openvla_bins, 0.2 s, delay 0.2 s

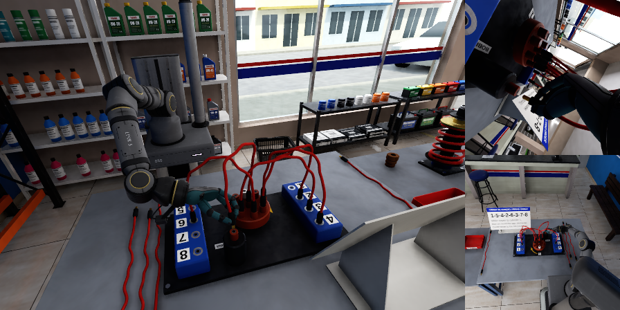R -3 144 522, 76 58 -29, 59 -41 69, 9, tips 14 26 105, 20 49 105, 3 48 105. Base. Camera 531, -5 -87 -48

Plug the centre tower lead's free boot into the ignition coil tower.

128 133 132 130 123 134 0 128 128 128 128 128 128 128 128 128 128 128 128
